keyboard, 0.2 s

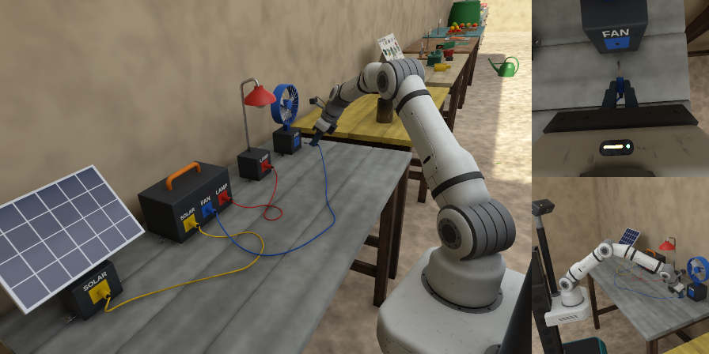R 152 528 1292, -42 87 27, 53 -1 85, 12. Base. Camera 581, -4 46 89, 100 8 0

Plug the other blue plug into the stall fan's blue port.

> a1 w1 x12
